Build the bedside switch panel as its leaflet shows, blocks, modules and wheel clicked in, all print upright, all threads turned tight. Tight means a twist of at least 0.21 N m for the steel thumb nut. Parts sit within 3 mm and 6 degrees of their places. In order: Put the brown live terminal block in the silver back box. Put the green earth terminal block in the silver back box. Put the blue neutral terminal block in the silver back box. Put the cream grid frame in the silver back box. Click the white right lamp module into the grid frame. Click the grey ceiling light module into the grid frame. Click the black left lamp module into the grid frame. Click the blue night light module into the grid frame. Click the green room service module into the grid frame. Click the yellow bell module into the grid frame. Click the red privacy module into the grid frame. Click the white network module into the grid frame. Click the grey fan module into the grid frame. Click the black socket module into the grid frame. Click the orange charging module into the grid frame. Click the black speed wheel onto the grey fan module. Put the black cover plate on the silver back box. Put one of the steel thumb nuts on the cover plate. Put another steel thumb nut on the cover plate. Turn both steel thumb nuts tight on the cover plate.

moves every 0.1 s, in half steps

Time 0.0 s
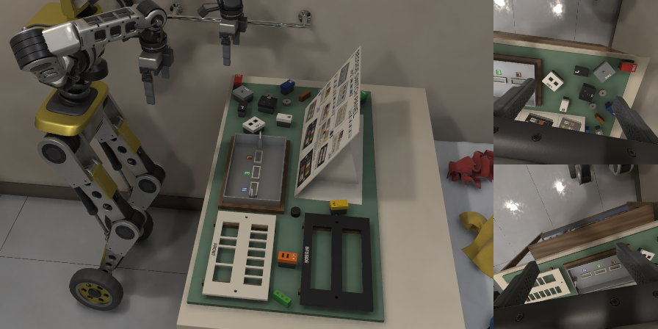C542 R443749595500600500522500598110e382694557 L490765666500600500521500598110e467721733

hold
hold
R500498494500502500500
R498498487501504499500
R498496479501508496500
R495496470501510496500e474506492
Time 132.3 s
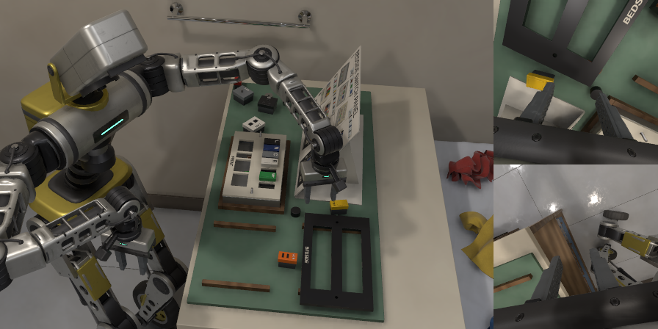C542 R436799485500600500404500527040e379741442 L553804550500599510401502486060e513734605

L584508549527506504500
L570518546521504504500
L550526535514504503500
L529524519
L511518508
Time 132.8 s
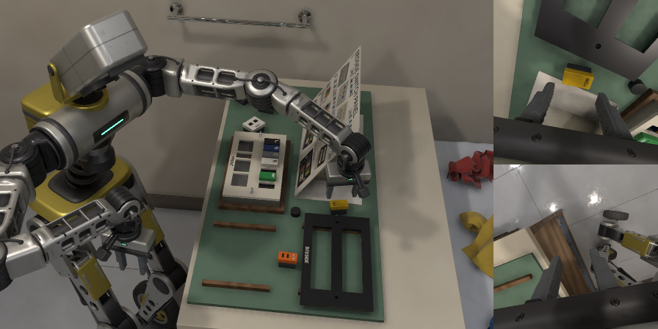C542 R436799485500600500404500527040e379742442 L567809559498597524401500490060e512743589

hold
hold
hold
hold
L499504501
L497522500
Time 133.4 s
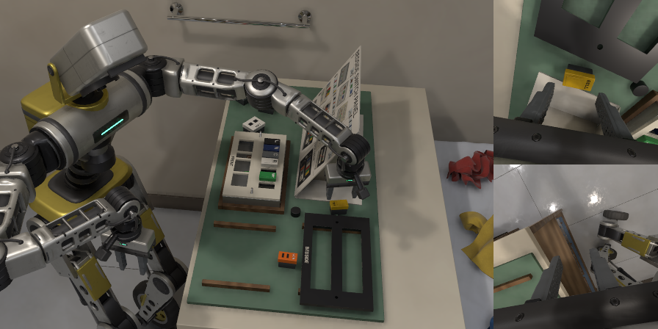C542 R436799486500600500404500527040e379742442 L567810559498597524401501490060e512743590

L496538501501500501500
L497538500
L499530499
L500516500
hold
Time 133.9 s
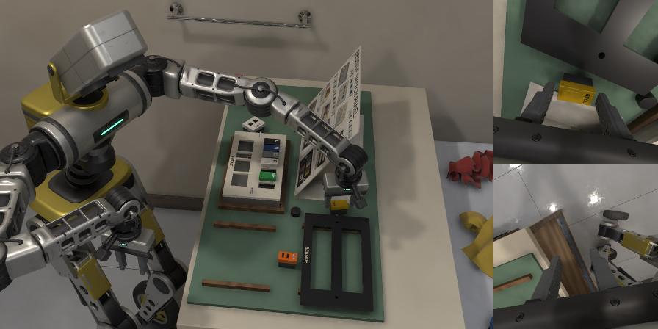C542 R436799486500600500404500527040e379742442 L566818559498597524401500490060e511748588

hold
L500500500500500500460
L500500500500500500460
L500500500500500500460
L500500500500500500490
L500500500500500500490
L500500500500500500490
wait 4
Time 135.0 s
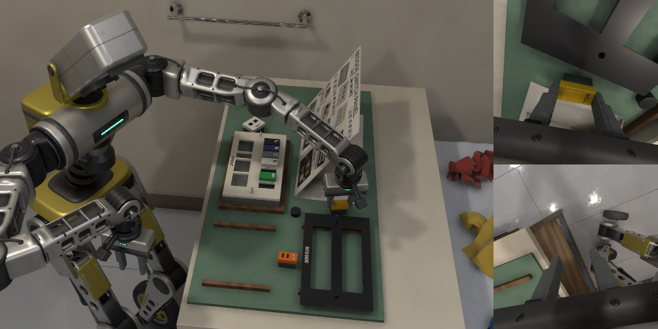C542 R436799486500600500404500527040e379742442 L566818559498597524401500490047e511748588

L500472500
L496442499
L481418490
L462412479
L435430464
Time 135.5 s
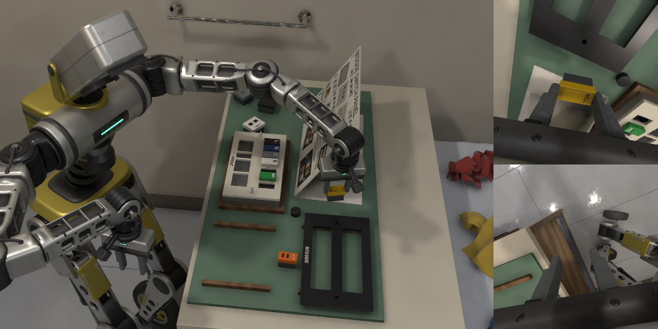C542 R436799486500600500404500527040e379742442 L560800556498597524401501490047e512738593

L413460454500494500500
L413484460497470494500e497466523
L426498473491444489500
L440502489490432487500
L453502499489428489500
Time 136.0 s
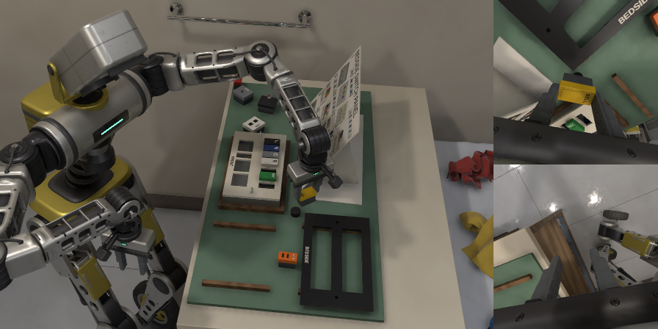C542 R436799486500600500404500527040e379741442 L540796548498598518414507450047e512729602

L462502508489428489500
L466502512490428490500
L470500516490426493500
L473500519489426494500e495490545
L478502520490428496500e492488545
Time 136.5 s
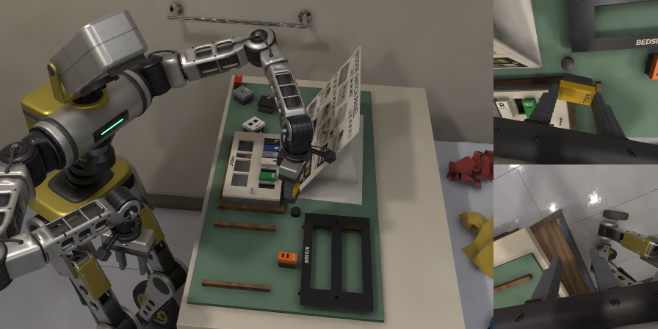C542 R436799486500600500404500527040e379741442 L531797552498600505467504406047e511727615

L479500521490428499500
L480500523490426499500
L480500523492426500500
L482500524492428503500
L483500526490428504500
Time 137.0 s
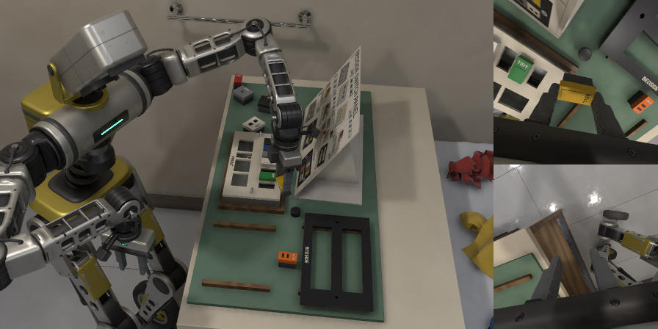C542 R436799485500600500404500527040e379741442 L526797558498600494535496406047e508727628

L483500526489428506500
L482500527490428507500
L482500530490428510500e479508550
L481502531489428511500e477522555
L479504533490428513500e474536561
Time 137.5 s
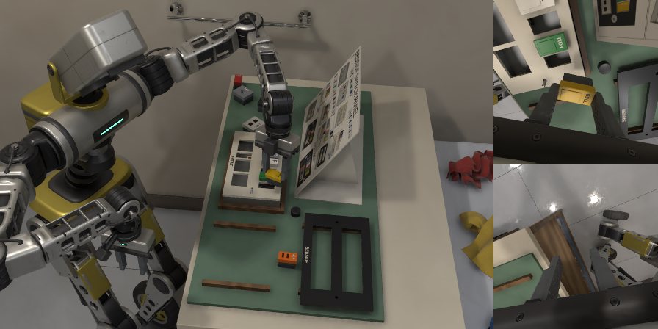C542 R436799485500600500404500527040e379741442 L520797566498598482587493451047e503731643

L478508537492432514500e471534556
L479512536493444513500
L482518530494460509500
L490520516497478506500
L497516506
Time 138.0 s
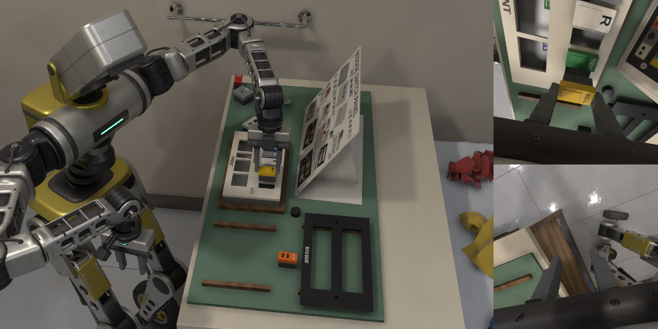C542 R436799486500600500404500527040e379741442 L516801573497597476599500489047e496738655

hold
L500502500
hold
hold
L500510497
L500518494500498497500
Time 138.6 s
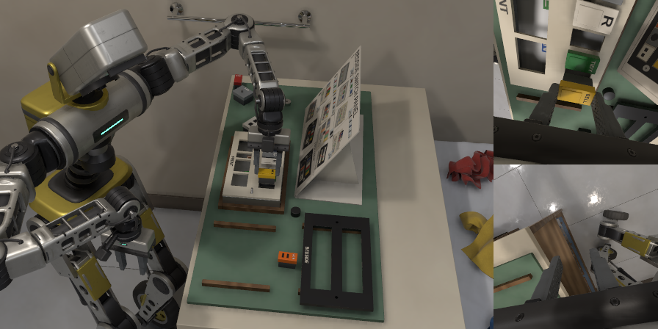C542 R436799486500600500404500527040e379741442 L516803573497597476599500488047e496738654

L501518496
L501516499500500500500
L500514500
L500512500
L500510500
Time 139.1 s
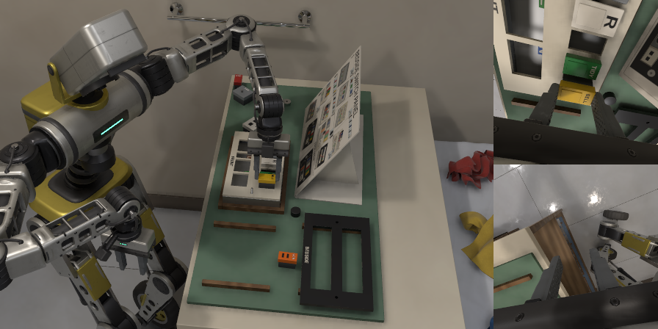C542 R436799486500600500404500527040e379741442 L516807573498597476599499489047e497739654

L500508500
hold
hold
hold
L500514500
L500526500
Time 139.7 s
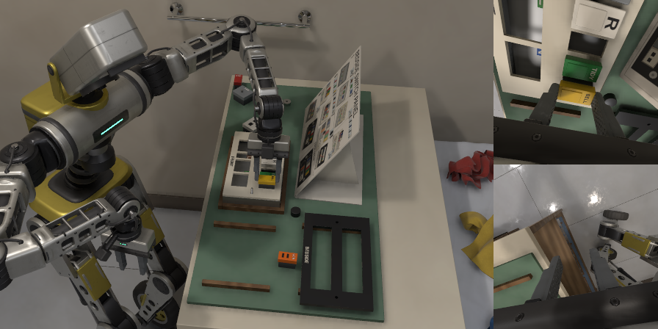C542 R436799486500600500404500527040e379741442 L516809573498597476599499489047e497739653

L500534500
L500536500
L500542500
L500548500
L499538501
